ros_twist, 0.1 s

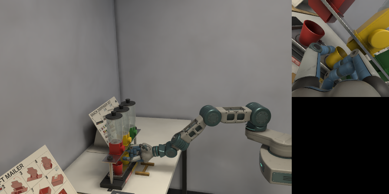R 897 88 81, 98 10 -19, 10 -99 1, 50, tips 0 -35 157, -11 0 122, 0 33 159, 24 0 96. Base. Camera 365 1473 851, 27 -92 -28, -96 -27 -4

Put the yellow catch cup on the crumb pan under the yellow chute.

twist: {linear: {x: 0.003, y: 0.001, z: -0.013}, angular: {x: 0.00, y: 0.00, z: 0.00}}
gripper: {position: 0.034}
thumb: {thumb_x: 0.000, thumb_y: 0.011, thumb_z: 0.004}
index: {index_x: 0.000, index_y: 0.000, index_z: 0.000}
middle: {middle_x: 0.000, middle_y: 0.000, middle_z: 0.000}
ring: {ring_x: 0.000, ring_y: 0.000, ring_z: 0.000}
cmd_vel: {linear: {x: 0.000, y: 0.000}, angular: {z: 0.00}}
